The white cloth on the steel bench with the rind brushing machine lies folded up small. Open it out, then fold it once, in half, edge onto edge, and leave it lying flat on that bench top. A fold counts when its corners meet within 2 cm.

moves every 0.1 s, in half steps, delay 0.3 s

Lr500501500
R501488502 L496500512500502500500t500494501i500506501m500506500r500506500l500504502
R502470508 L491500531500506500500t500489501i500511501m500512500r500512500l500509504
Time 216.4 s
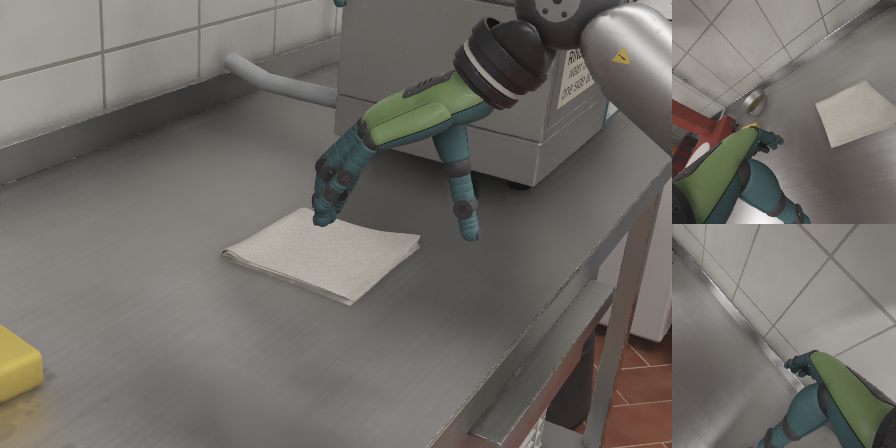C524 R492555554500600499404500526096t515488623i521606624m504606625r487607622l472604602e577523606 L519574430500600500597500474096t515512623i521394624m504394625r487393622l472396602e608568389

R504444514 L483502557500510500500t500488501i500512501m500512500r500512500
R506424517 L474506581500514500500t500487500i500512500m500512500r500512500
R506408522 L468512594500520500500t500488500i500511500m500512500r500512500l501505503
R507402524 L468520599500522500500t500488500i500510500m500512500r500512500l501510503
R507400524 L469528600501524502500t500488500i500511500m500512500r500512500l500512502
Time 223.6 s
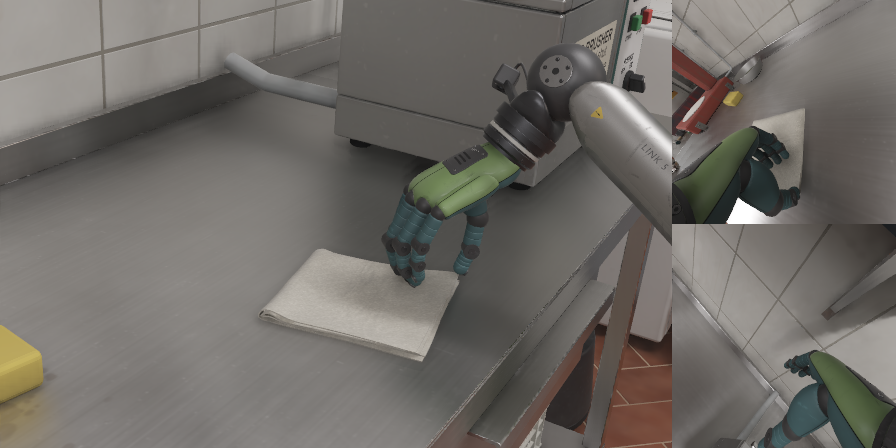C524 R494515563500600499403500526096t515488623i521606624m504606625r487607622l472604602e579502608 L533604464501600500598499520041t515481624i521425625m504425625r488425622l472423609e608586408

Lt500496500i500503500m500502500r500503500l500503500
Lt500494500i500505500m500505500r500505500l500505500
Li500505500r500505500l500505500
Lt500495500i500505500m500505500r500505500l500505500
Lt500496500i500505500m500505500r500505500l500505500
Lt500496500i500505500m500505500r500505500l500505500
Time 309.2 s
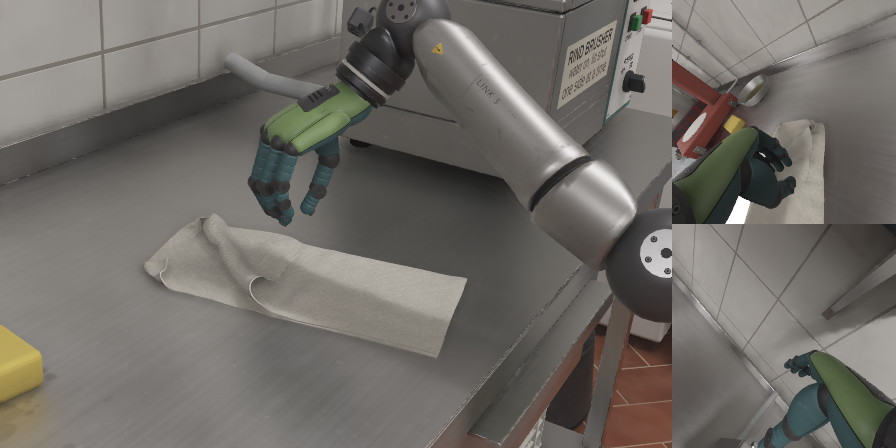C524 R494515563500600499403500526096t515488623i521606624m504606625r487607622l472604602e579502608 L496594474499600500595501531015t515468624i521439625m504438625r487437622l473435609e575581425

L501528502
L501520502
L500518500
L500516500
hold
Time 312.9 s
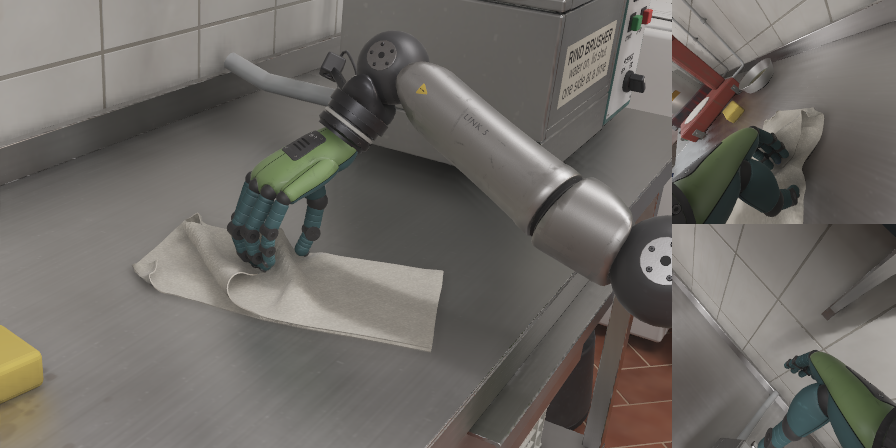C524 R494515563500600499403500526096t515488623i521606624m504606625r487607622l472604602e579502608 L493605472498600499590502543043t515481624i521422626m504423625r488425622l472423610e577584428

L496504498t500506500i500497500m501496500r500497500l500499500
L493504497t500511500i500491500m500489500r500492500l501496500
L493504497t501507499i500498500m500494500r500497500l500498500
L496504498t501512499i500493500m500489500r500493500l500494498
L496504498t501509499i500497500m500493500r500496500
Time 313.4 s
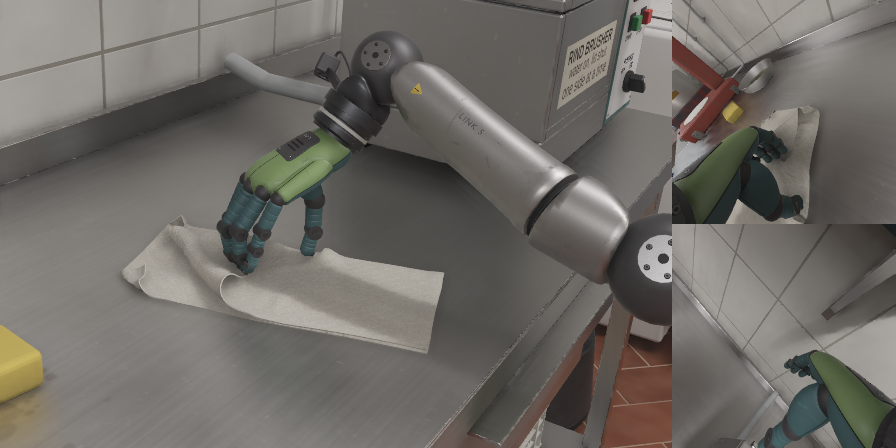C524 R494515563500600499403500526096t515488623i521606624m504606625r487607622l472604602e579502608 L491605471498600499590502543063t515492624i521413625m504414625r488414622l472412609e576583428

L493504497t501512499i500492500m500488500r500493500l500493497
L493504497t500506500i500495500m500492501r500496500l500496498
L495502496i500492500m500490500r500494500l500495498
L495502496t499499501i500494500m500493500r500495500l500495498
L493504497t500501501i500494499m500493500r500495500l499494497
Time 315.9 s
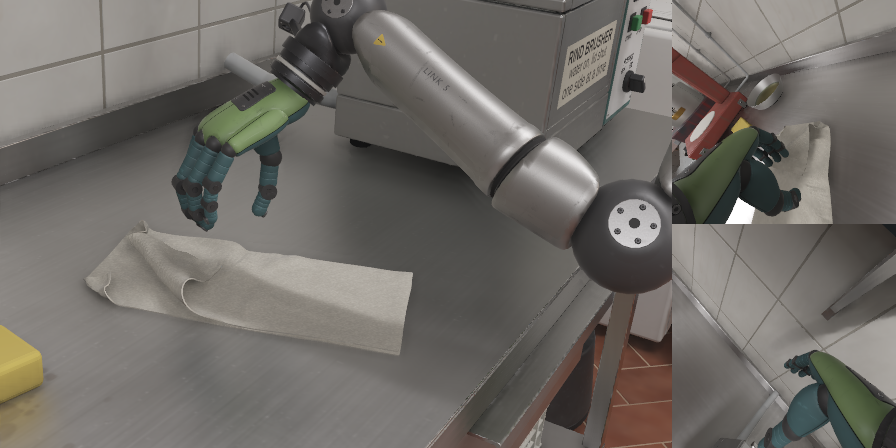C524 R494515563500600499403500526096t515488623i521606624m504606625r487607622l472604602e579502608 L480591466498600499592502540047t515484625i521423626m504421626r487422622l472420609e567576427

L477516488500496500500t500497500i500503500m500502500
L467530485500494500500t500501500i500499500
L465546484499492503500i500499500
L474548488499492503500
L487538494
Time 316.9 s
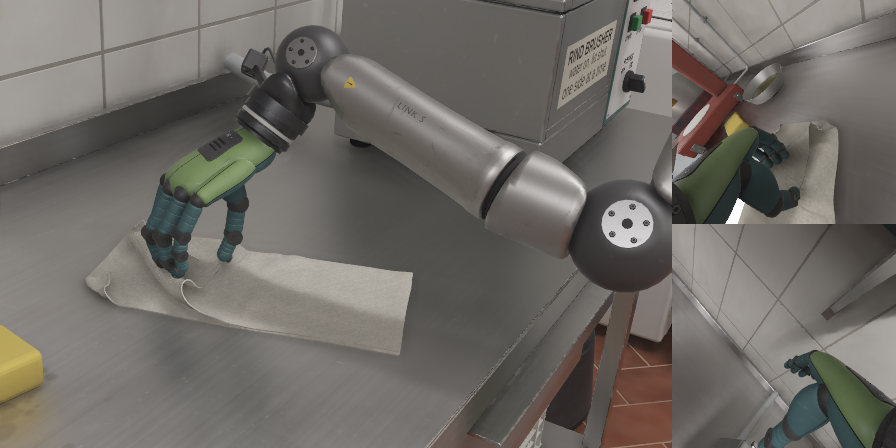C524 R494515563500600499403500526096t515488623i521606624m504606625r487607622l472604602e579502608 L473603462497600498589503546042t515481624i521425626m504425625r487424622l472422609e567577430

hold
Lt500496500i500506500m500505500r500506500l500505500
hold
Lt500496500i500506500m500505500r500506499l500505500
Lt500497500i500506500m500505500r500506500l500505500
Lt500497500i500506500m500505500r500506500l500505500
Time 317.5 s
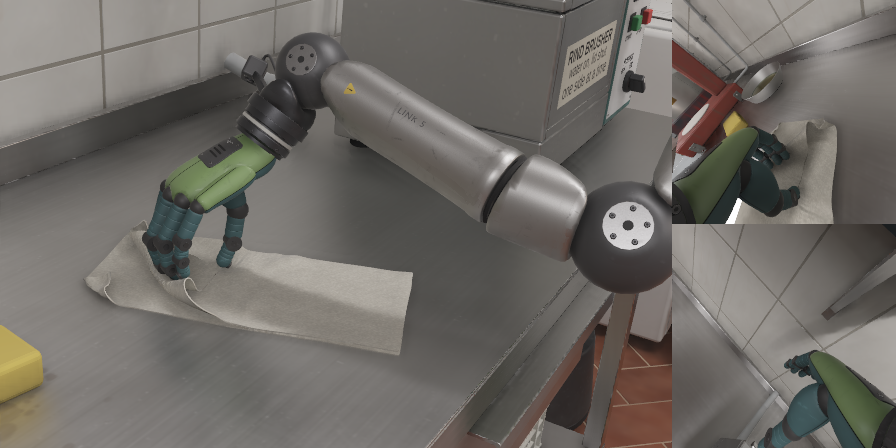C524 R494515563500600499403500526096t515488623i521606624m504606625r487607622l472604602e579502608 L473605462497600498589503546037t515480624i521428626m504427625r487427622l472425609e567578430

Lt500497500i500506500m500505500r500505500l500505500
Lt500496500i500506500m500505500r500506500l500505500
Lt500496500i500506500m500505500r500505500l500505500
Lt500496500i500506500m500505500r500506500l500505500
Lt500496500i500507500m500505500r500506500l500505500
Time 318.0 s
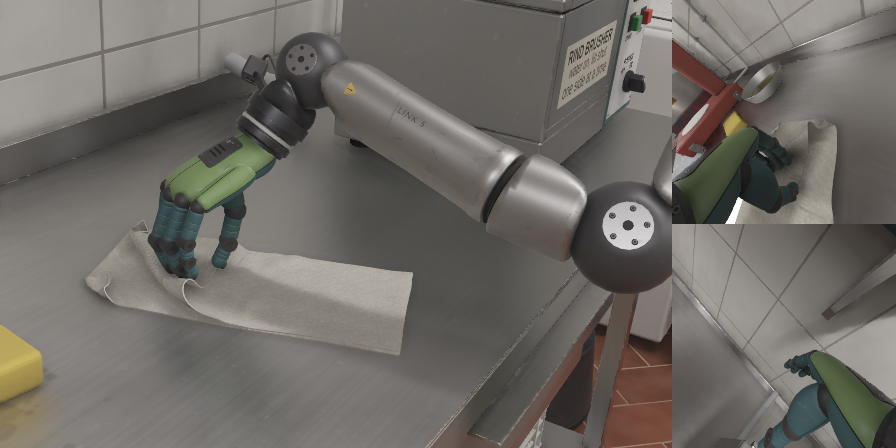C524 R494515563500600499403500526096t515488623i521606624m504606625r487607622l472604602e579502608 L473605462497600498589503546024t515475624i521437626m504435625r487436622l472433609e567578430

Lt500495500i500507500m500505500r500506500l500505500
Lt500495500i500507499m500505500r500506500l500505500
Lt500495500i500507498m500505500r500506500l500505500
Lt500495500m500505500r500506500l501505500
Lt500495500m500506500r500505499l501505500
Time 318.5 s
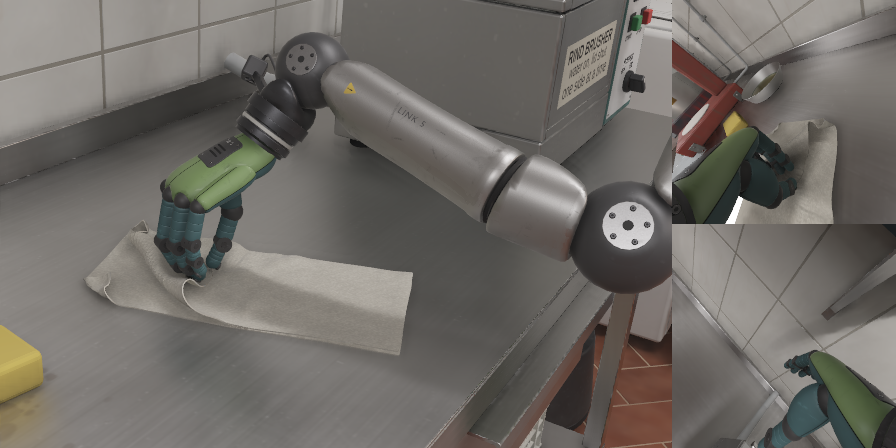C524 R494515563500600499403500526096t515488623i521606624m504606625r487607622l472604602e579502608 L473605462497600498589503546009t515469624i521447626m504443626r487445622l472441609e567578430

Lt500495500m500506500l500505500
Lt500494500l500504500
Lt500494500
Lt500493499
Lt500492499i499500500
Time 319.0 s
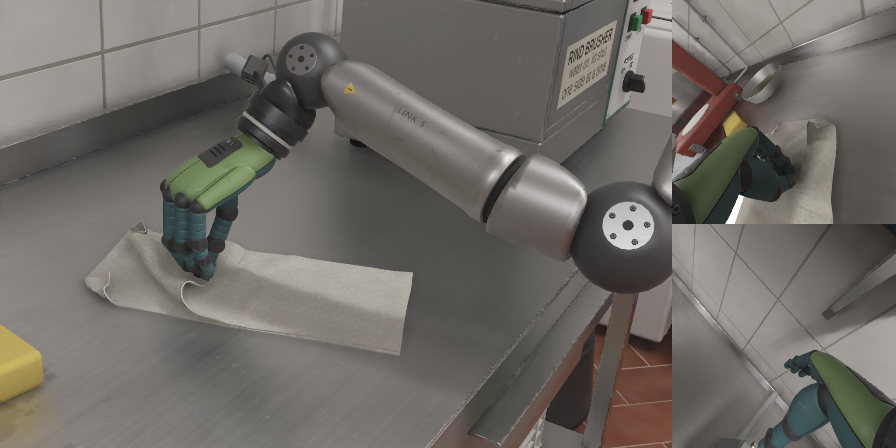C524 R494515563500600499403500526096t515488623i521606624m504606625r487607622l472604602e579502608 L473605462497600498589503546000t515463625i521452625m504452626r487453621l472449609e567578430

Lm500501499
Lt500492497i499504499m500503499
Lt501488495i500508497m500504498
Lt501487495i500509497
hold
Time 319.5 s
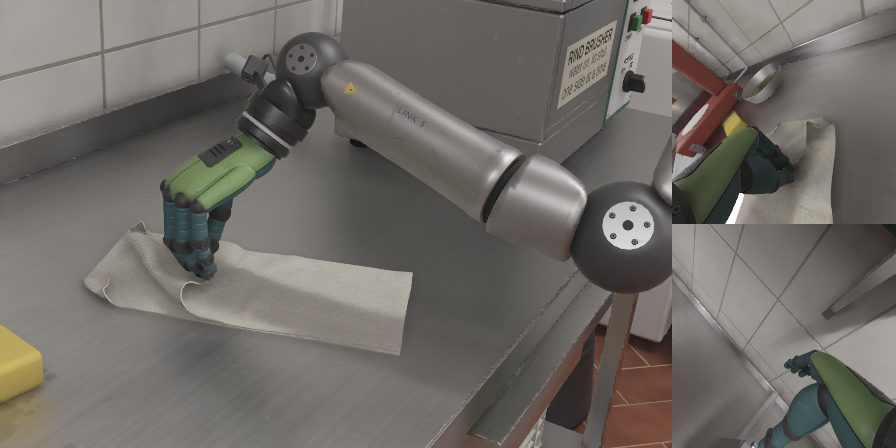C524 R494515563500600499403500526096t515488623i521606624m504606625r487607622l472604602e579502608 L473605462497600498589503546000t515459626i521448626m504452626r487453621l472451609e567578430

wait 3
L499494498
L495484496
L490476495
L489474493
L491480494
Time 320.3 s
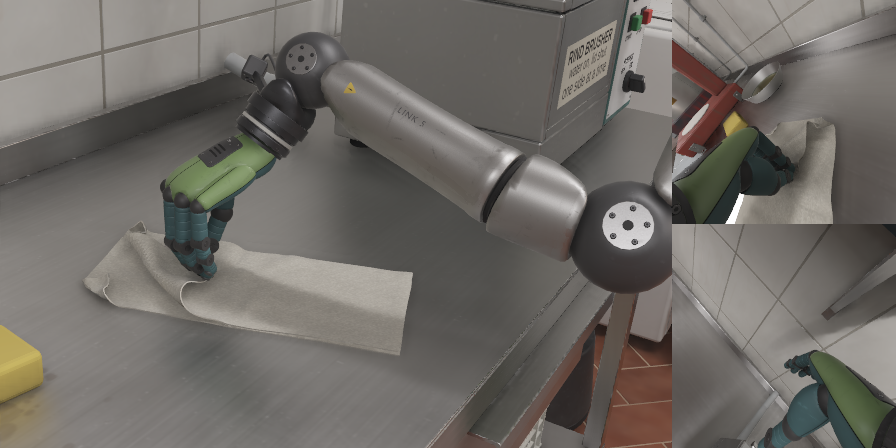C524 R494515563500600499403500526096t515488623i521606624m504606625r487607622l472604602e579502608 L473604462497600498589503546000t515457625i522450626m504454625r487453621l472451609e567577430

hold
hold
Lt500499500i499500500m500496500r500496500l500496500
hold
Lt500499500l500497500
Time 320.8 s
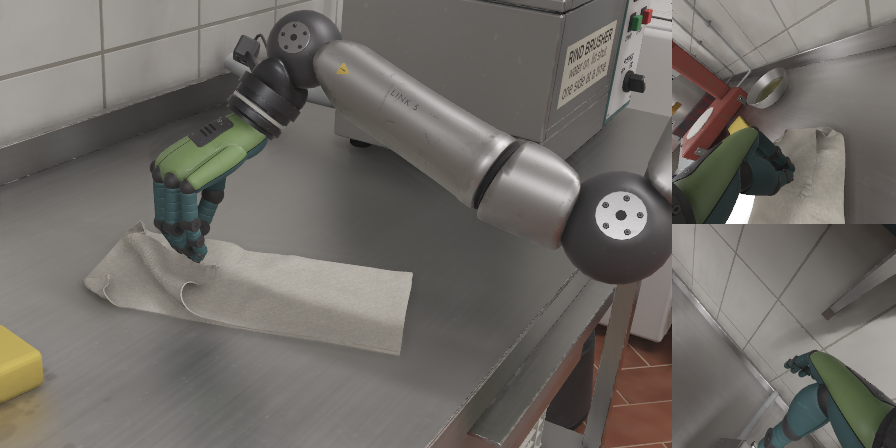C524 R494515563500600499403500526096t515488623i521606624m504606625r487607622l472604602e579502608 L470599461497600498589503546000t515457625i522450626m504454625r487453621l472451609e565575430

Lt500498499i500502499
Lt500497499i500502499
Lt501496499
Lt501495499i499503499m500501500
hold
Lt501497499
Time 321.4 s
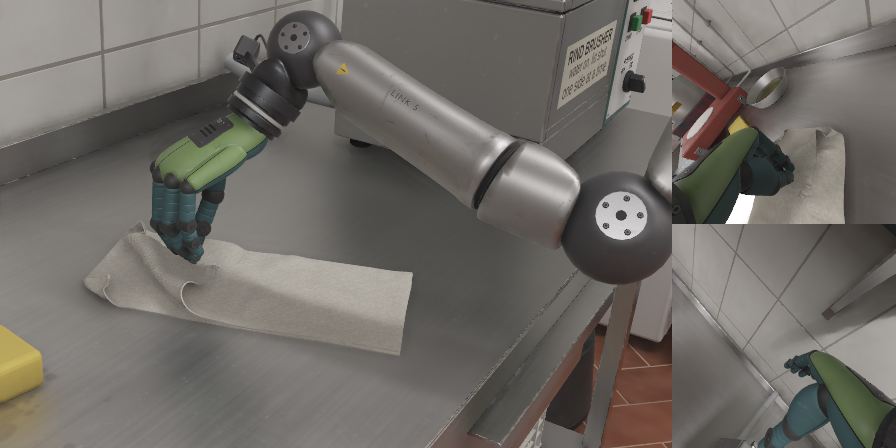C524 R494515563500600499403500526096t515488623i521606624m504606625r487607622l472604602e579502608 L471599461497600498589503546000t515458625i521448626m504450625r487449621l472447609e565575430

Li500503499
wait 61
L500512500m500500499
L498522501t500502500i500498500m500495500r500495501l499495501
L498518501t500514501i500488502m500486501r500485501l497486501
Lt501520500i501481500m500476501r500481501l500478500
Lt500520499i500481499m500482500r501486499l501485500
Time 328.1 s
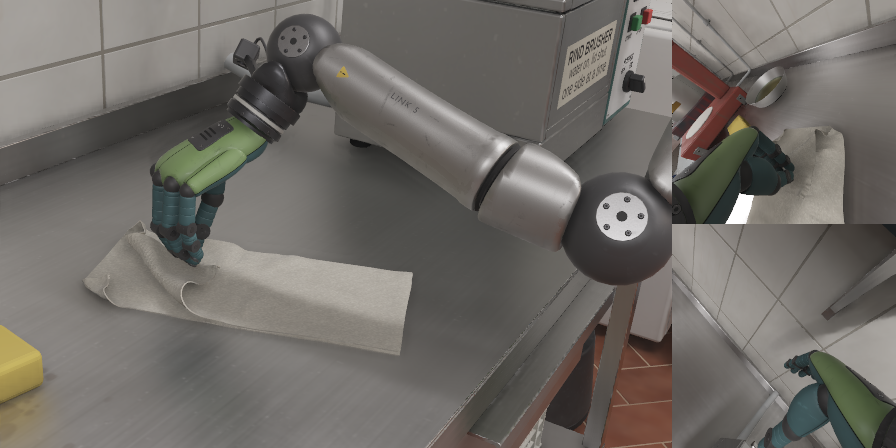C524 R494515563500600499403500526096t515488623i521606624m504606625r487607622l472604602e579502608 L471601461497600498589503546000t515458625i521448626m504450625r487449621l472447609e565576430

Lm500489499r500490499l501491499
Li499494499r500493500l501495499
Lr500495500
hold
hold
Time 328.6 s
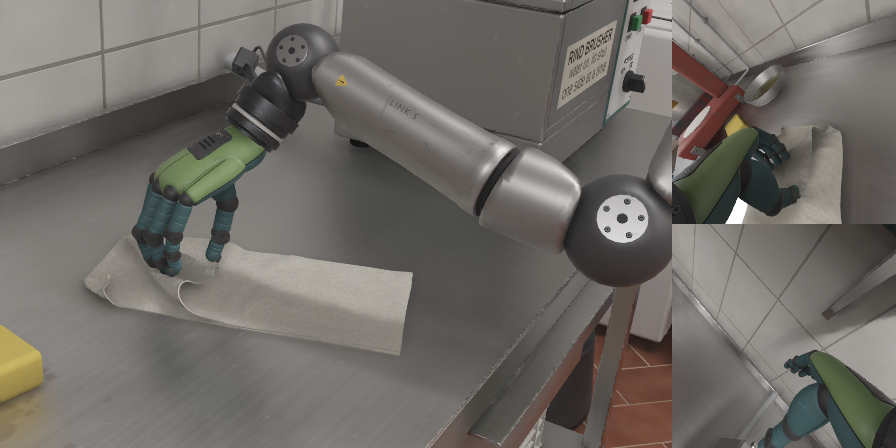C524 R494515563500600499403500526096t515488623i521606624m504606625r487607622l472604602e579502608 L470602461497600498589503546039t515480624i521426626m504426625r488427621l472425610e565576431

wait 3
L500502500
L500506500
L500510500
L500512500
L500512500
hold
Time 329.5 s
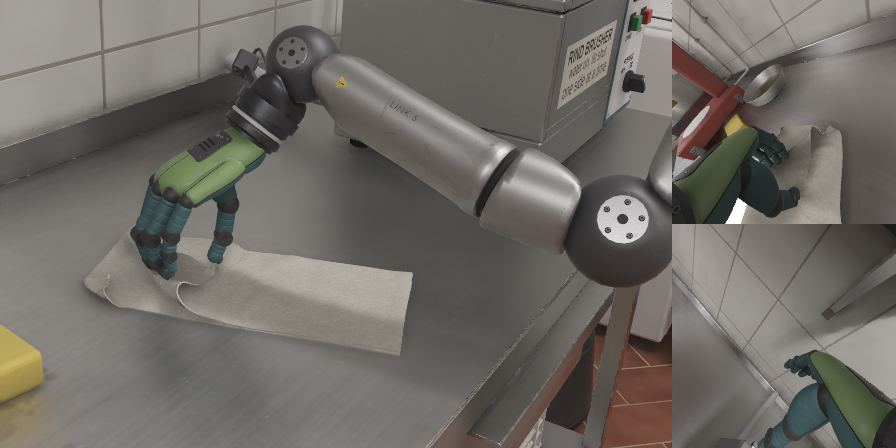C524 R494515563500600499403500526096t515488623i521606624m504606625r487607622l472604602e579502608 L470603461497600498589503546042t515482624i521425625m504425625r488424621l472422609e566576431

hold
Lt500497500i500502500m500502500r500502500l500503500
Lt501496500m500501500r500506500l500506500
Lt501491499i500504500m501502500r500506500
Lt501488498i500505499m501503499r500505500l500504500
Lt501490498i500505499r500503500l500503500
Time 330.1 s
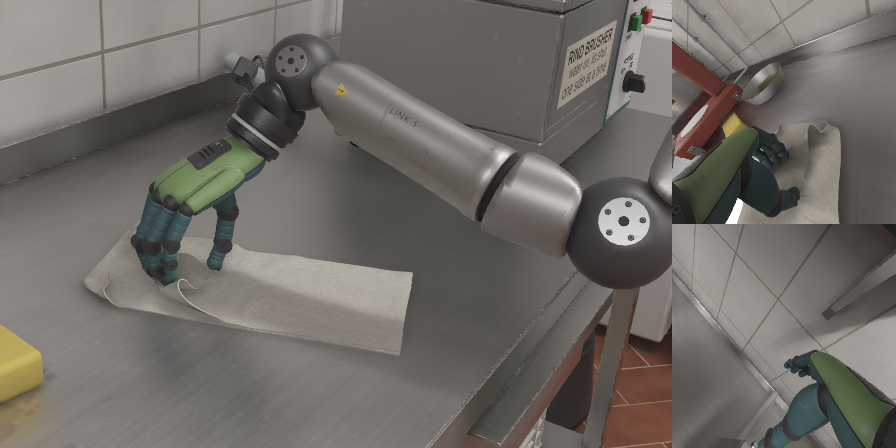C524 R494515563500600499403500526096t515488623i521606624m504606625r487607622l472604602e579502608 L470605461497600498589503546040t515480624i521426625m504426625r488425621l472424609e566577431

Lt500493499i500505500m500503500r500503500l500503500
Li500503500m500503500r500503500l500503500
Lt500497500i500503500m500503500r500503500l500503500
Lt500496500i500503500m500504500r500503500l500503500
Lt500496499i500503499r500503500l500503500
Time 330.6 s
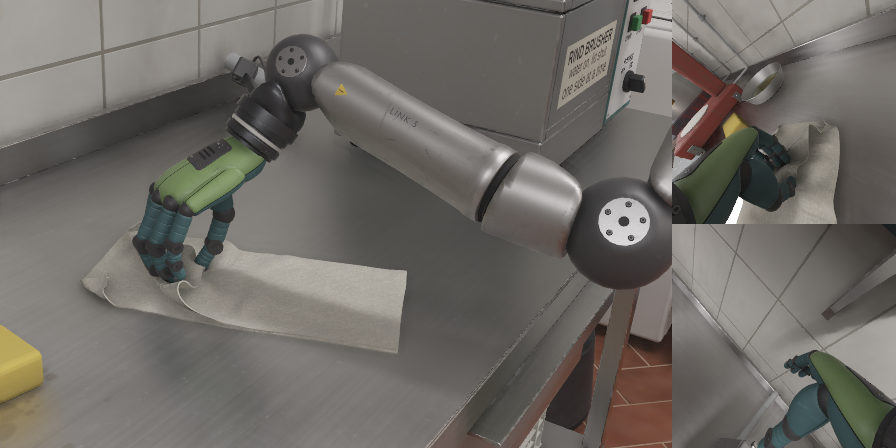C524 R494515563500600499403500526096t515488623i521606624m504606625r487607622l472604602e579502608 L470605461497600498589503546021t516467622i521433625m504430625r488432621l472430609e566577431

Lt500496499i500503499m500503500r500503500l500503500
L500498500i500503499m500503499r500503500l500503500
Li500502500m500502500
Lt500498500i500502500m500502500
Lr500501500l500501500
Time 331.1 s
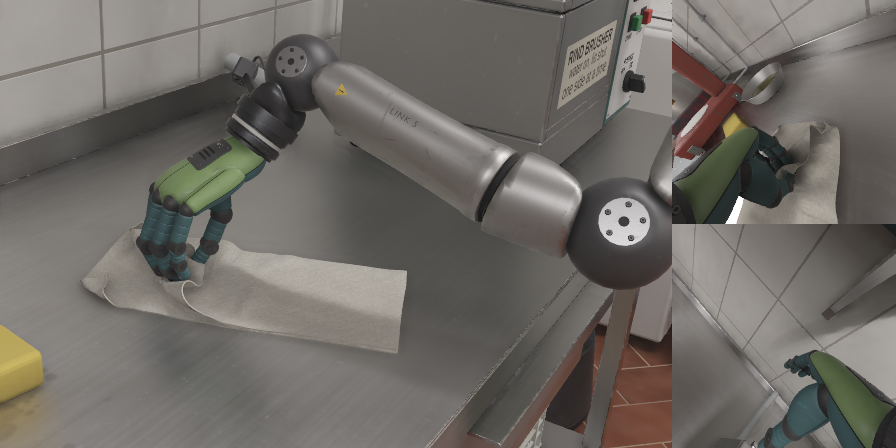C524 R494515563500600499403500526096t515488623i521606624m504606625r487607622l472604602e579502608 L470605461497600498589503546011t516462622i521437624m504435624r488437621l472435609e566577431

Li500502500r500502500l500502500
Lt500498500m500502500
Li500502500r500502500l500502500
Lt500498500i500502500m500502500
Lt500498500m500502500r500502500l501502500
Li500502500
Lt500498500i500502500m500502500r500502500l500502500
L500498500i500502500r500502500l500502500
L496490498t500497499i500503499m500502499l500502500
L492480495m500502500r500502500l500502500
L490476495t500497499i500503499
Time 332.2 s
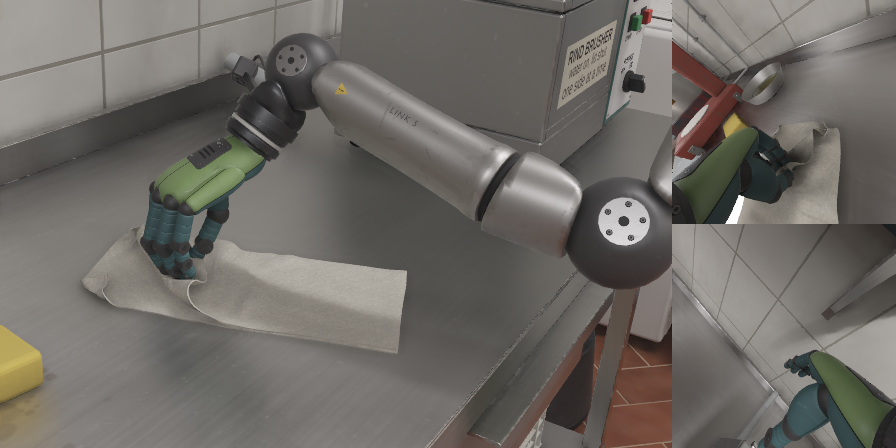C524 R494515563500600499403500526096t515488623i521606624m504606625r487607622l472604602e579502608 L470605461497600498589503546001t516458622i521443624m505441624r488443621l473441609e566577431

L491478494
L495486496t500497499
Li500504499m500501500r500501500
Lt500496499l500501500
hold
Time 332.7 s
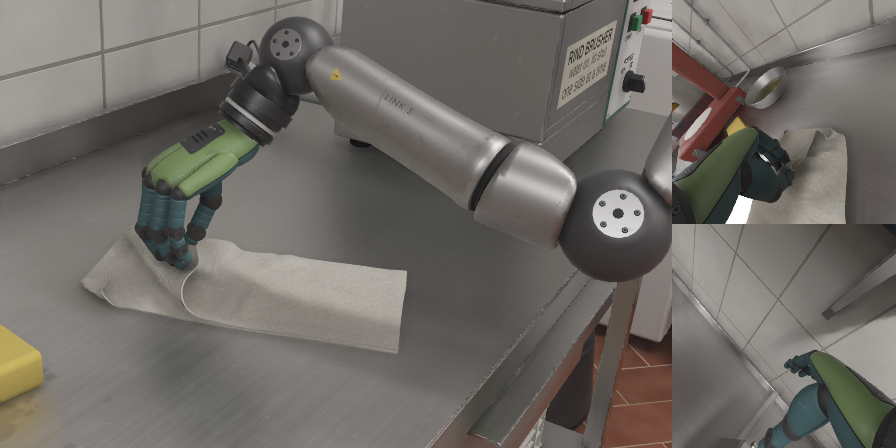C524 R494515563500600499403500526096t515488623i521606624m504606625r487607622l472604602e579502608 L468600460497600498589503546000t516457622i521443624m505443624r488445621l472443609e564575431

hold
L488486496m500501500r500501500
L474468492
L462450495502500499500
L455438504t500496499i499505499l500501500e456458520
L458434523e453454531
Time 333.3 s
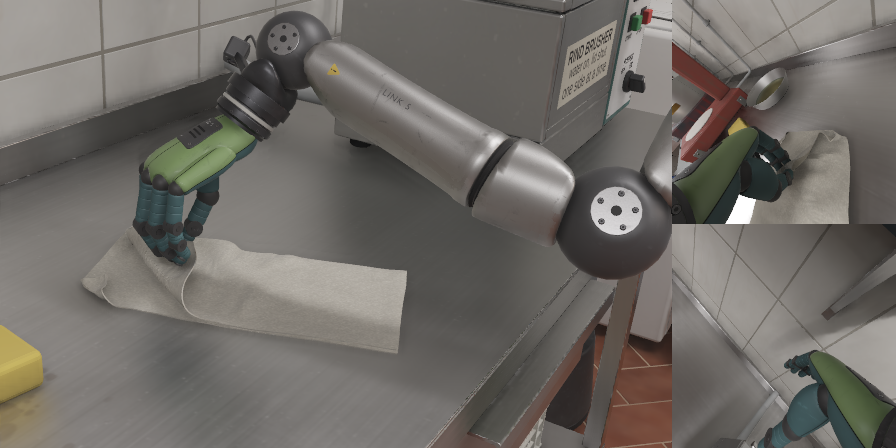C524 R494515563500600499403500526096t515488623i521606624m504606625r487607622l472604602e579502608 L467598459497600498589503546000t516457622i521443624m505444624r488446621l472444609e563574431

L466438544t500495499
L477450563t500494498m500501499r500501500l500501500
L490460572i500506498
L499472580m500502500
L507484582499500498500
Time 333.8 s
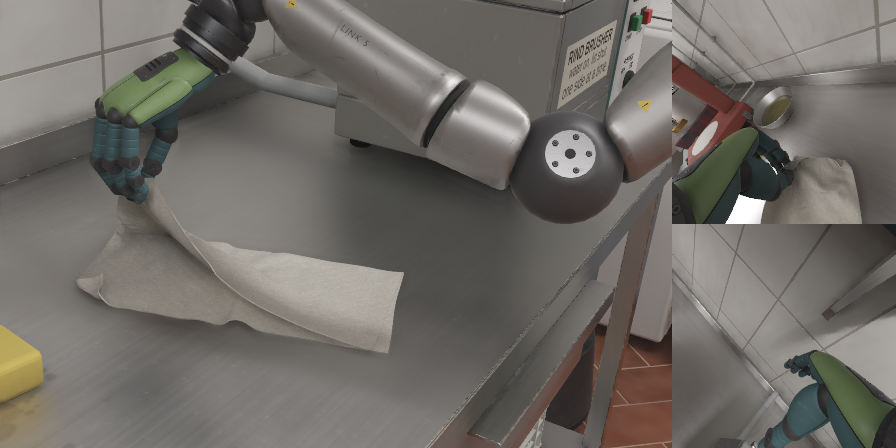C524 R494515563500600500403500526096t515488623i521606624m504606625r487607622l472604602e579502608 L457583463498600499589502546000t516457623i521443625m505445624r488447621l472445609e552564438

L511500584
L513514583502500499500r500501500
L513528579t500494498l500501500
L512536574
L511544573
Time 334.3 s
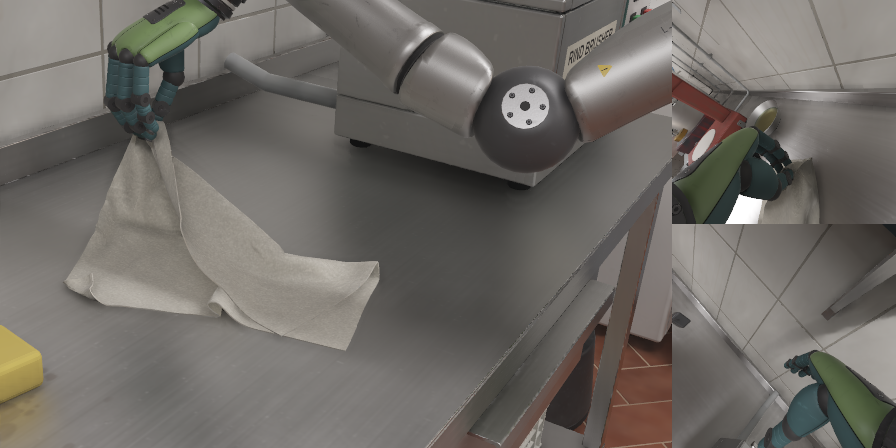C524 R494515563500600500403500526096t515488623i521606624m504606625r487607622l472604602e579502608 L457577485499600499589502546000t516457623i521443625m505446625r488448621l472446609e547560453

L511552568
L510554555502500499500e506504534
L508554544
L505548535
L504542526
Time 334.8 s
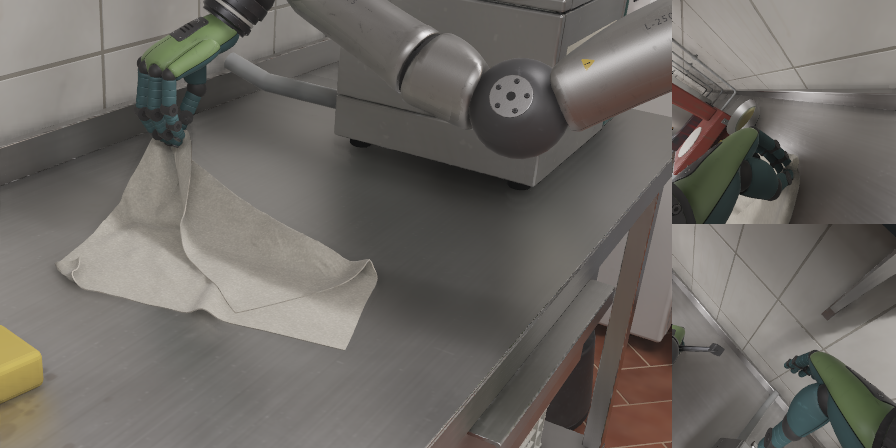C524 R494515563500600500403500526096t515488623i521606624m504606625r487607622l472604602e579502608 L460587505499600500589501546000t516457623i521443625m505446625r488449621l472447609e549562466

L503534517
L503530512499500498500
L502518508
hold
hold
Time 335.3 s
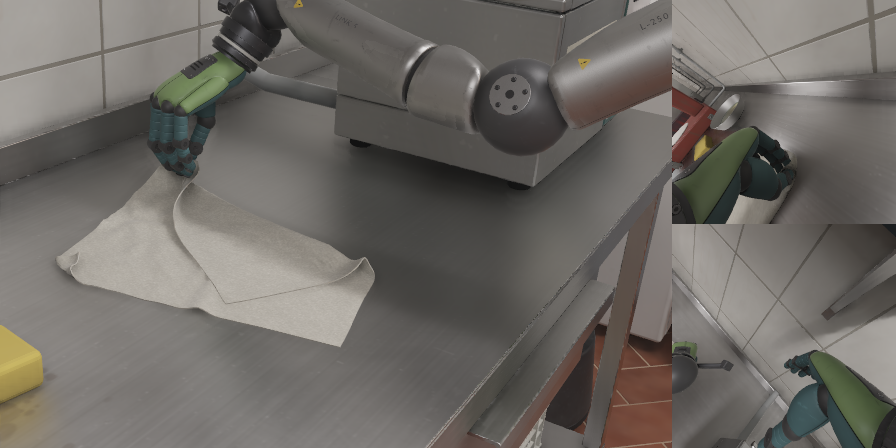C524 R494515563500600500403500526096t515488623i521606624m504606625r487607622l472604602e579502608 L461600513499600500589500546000t516457623i521443625m505446625r488449621l472447609e551563472

hold
hold
L499498510
L496496521
L496496528
L497502525
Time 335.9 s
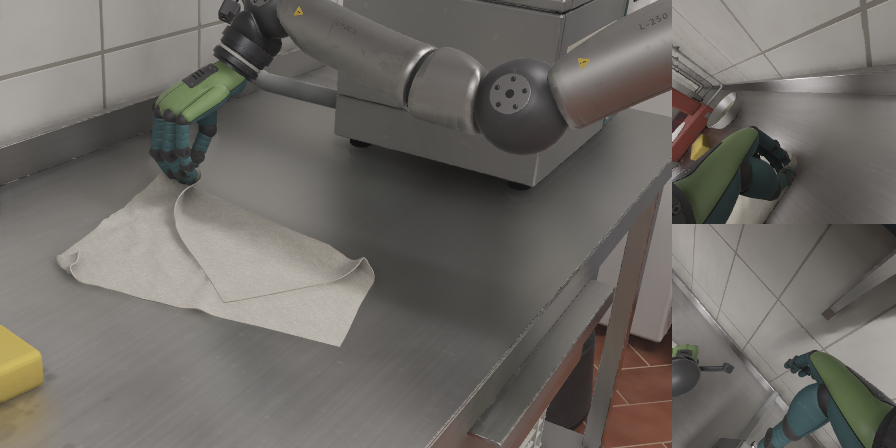C524 R494515563500600499403500526096t515488623i521606624m504606625r487607622l472604602e579502608 L462602514500600500589500546000t516457623i521443625m505446625r488449621l472447609e551564473

L497506523
L497508518
L500506512
hold
L500500500
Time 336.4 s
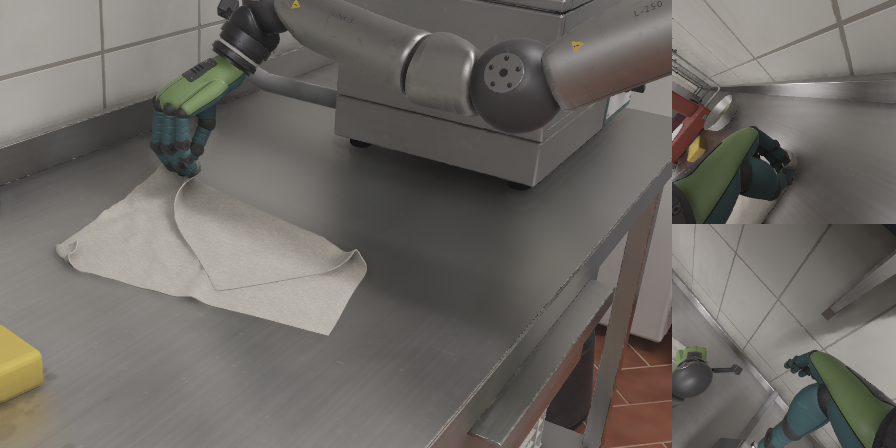C524 R494515563500600500403500526096t515488623i521606624m504606625r487607622l472604602e579502608 L460602521500600500589500546000t516457623i521443625m505446625r488449621l472447609e550560479

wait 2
L500498500t500501499i500500499m499496500r499494501l499494501
Lt499514502i500490501m499486501r500488501l499486501
L500496500t499523502i500483501m500482501r500478501l500482501
L500496500t499521501i500484500m500486500r500483499l501483499
L500496500t500512500m500492500r500489499
L500494500500502500500r500495499l501494499
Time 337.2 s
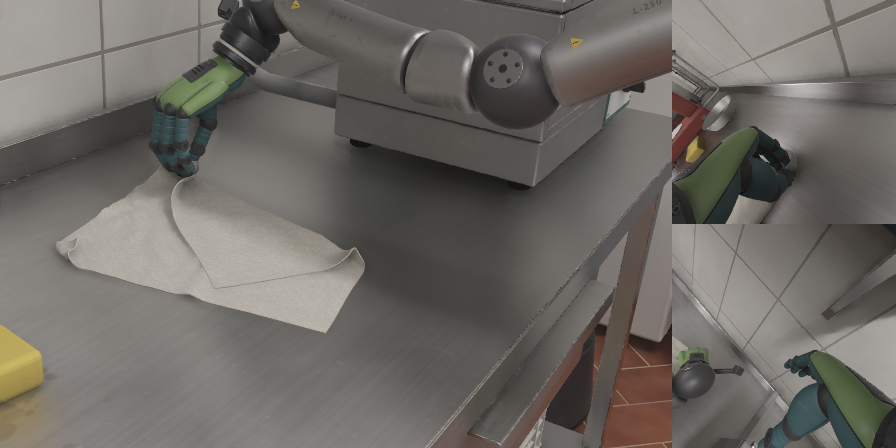C524 R494515563500600499403500526096t515488623i521606624m504606625r487607622l472604602e579502608 L460603522500600500589500546005t516461623i521441625m504440625r487443622l471441610e550559481

L500480500500512500500i500499500r500498500
L499468498500522500500t500501500
L499462498500530500500
L501464497500534500500
L503468489500536500500
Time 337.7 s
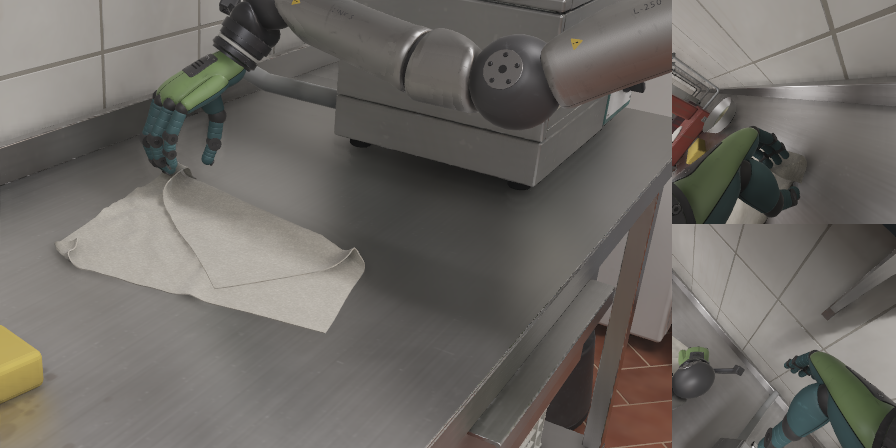C524 R494515563500600499403500526096t515488623i521606624m504606625r487607622l472604602e579502608 L460600522500600500590500543041t515481624i521425625m504425625r487425621l472423609e550560479

L505472478500536500500
L508476467502536499500
L512478458502536499500e503514431
L515480451500536500500e504512425
L516482446500536500500
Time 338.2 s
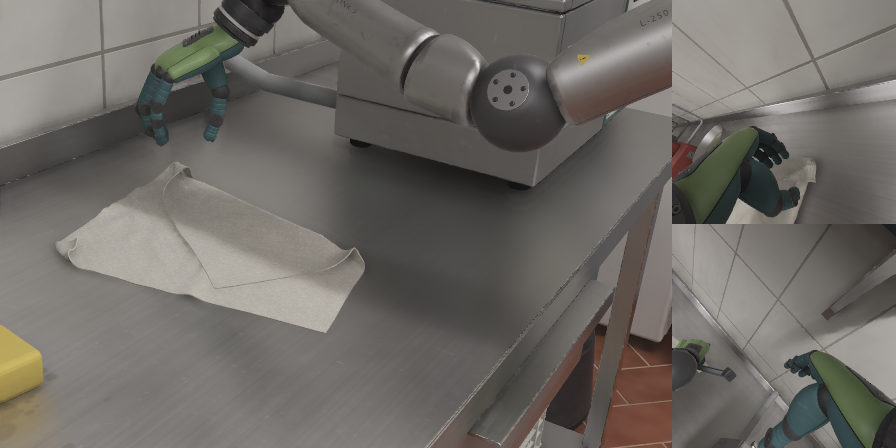C524 R494515563500600499403500526096t515488623i521606624m504606625r487607622l472604602e579502608 L461591519500600499599500513041t515481624i521425625m504425625r487424622l473423609e550562469

L515484444502536499500
L516488446502536499500
L517490450500534500500
L518492452500534500500
L517494455500536500500
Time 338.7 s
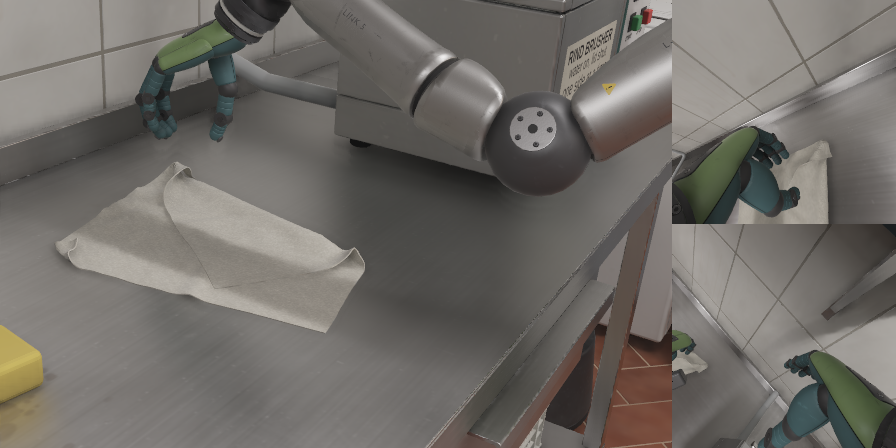C524 R494515563500600499403500526096t515488623i521606624m504606625r487607622l472604602e579502608 L465586506500600500598500479042t515481624i521425625m504425625r487425622l473423609e551566450

L517496455500536500500
L516494457502536499500
L516494457501536497500
L518496456499536498500
L517496455500536500500
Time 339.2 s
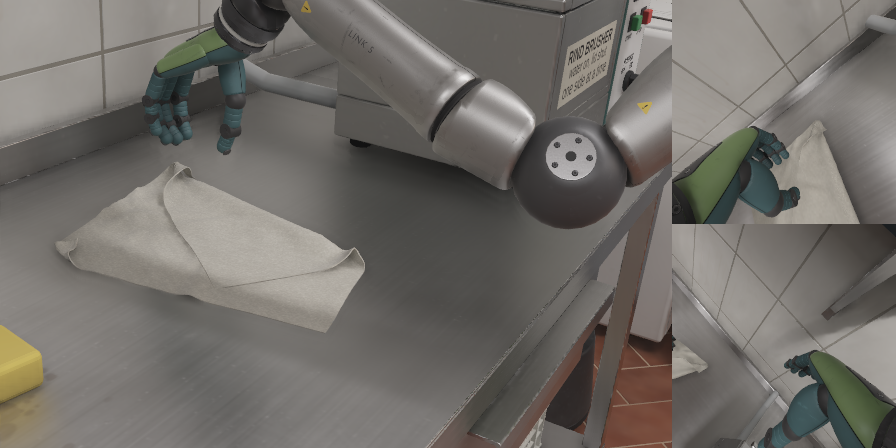C524 R494515563500600499403500526096t515488623i521606624m504606625r487607622l472604602e579502608 L470583494499600499585500448042t515481624i521425625m504425625r487424622l473423609e554566435

L518496456500536500500
L519496458500536500500
L521498457500534500500
L521498454500536500500
L521498457499536498500
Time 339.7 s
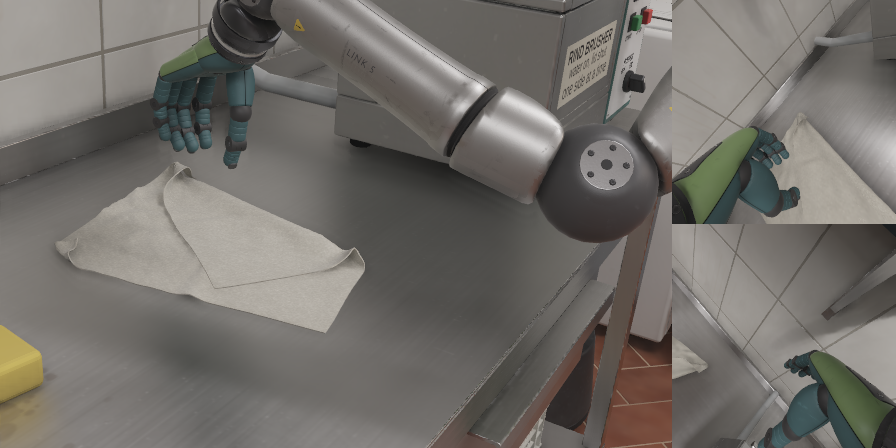C524 R494515563500600499403500526096t515488623i521606624m504606625r487607622l472604602e579502608 L475582482500600499562500422042t515481624i521425625m504425625r487424622l473423609e557564425

L521496457499536498500
L521496457500536500500
L521498454500536500500
L523500456500536500500
L524500458499536498500
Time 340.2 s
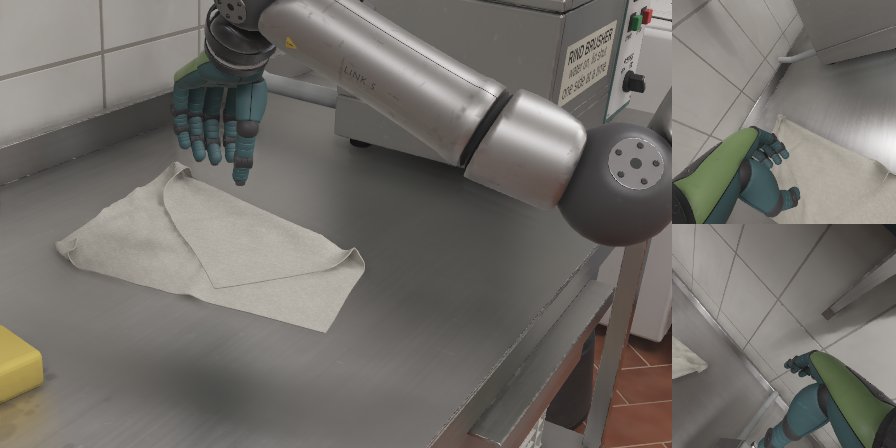C524 R494515563500600499403500526096t515488623i521606624m504606625r487607622l472604602e579502608 L481581471500600499533499406042t515481624i521425625m504425625r487425622l473423609e559561418

L525498457499536498500
L524500458500536500500
L521500462500532500500
L520500467499528498500
L512500481499516498500
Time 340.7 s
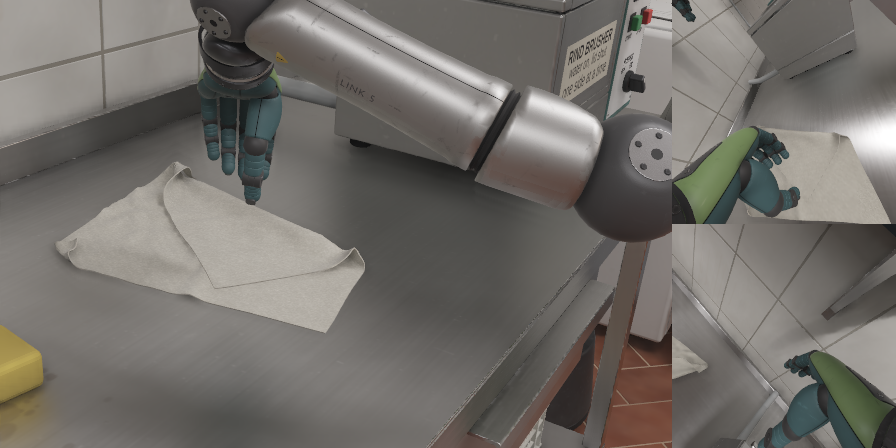C524 R494515563500600499403500526096t515488623i521606624m504606625r487607622l472604602e579502608 L488581458500600499499499400042t515481624i521425625m504425625r487425622l473423609e560557413

L503500493
hold
hold
L495514508500504500500
L489530513502508499500
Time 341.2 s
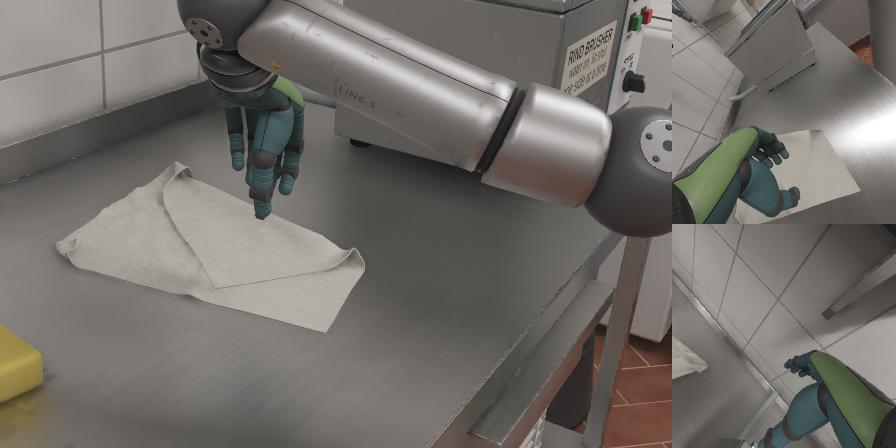C524 R494515563500600499403500526096t515488623i521606624m504606625r487607622l472604602e579502608 L491581452500600499480499402042t515481624i521425625m504425625r487425622l473423609e560555411

L484550524502514499500
L478564530503520501500
L476570533503520501500
L476566531502520499500
L483550522502516499500
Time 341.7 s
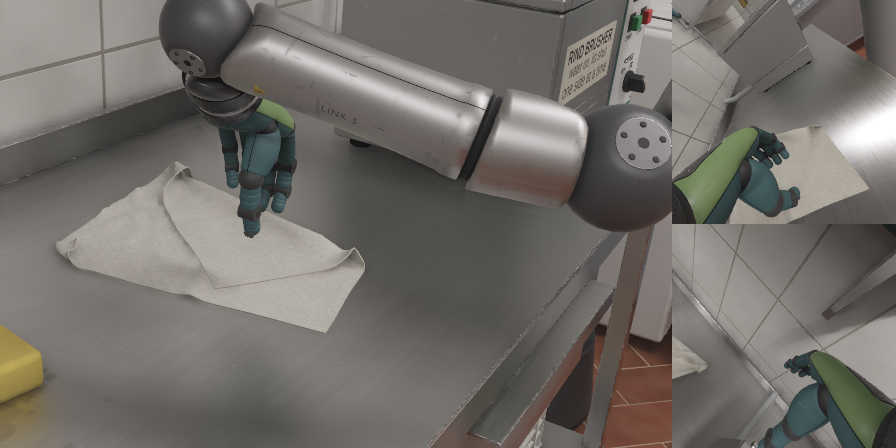C524 R494515563500600500403500526096t515488623i521606624m504606625r487607622l472604602e579502608 L489588455501600500472501404042t515481624i521425625m504425625r487425622l473423609e558556415

L489536516503510501500
L494524509501504502500
L498514504500502500500
L500510500
L500510500
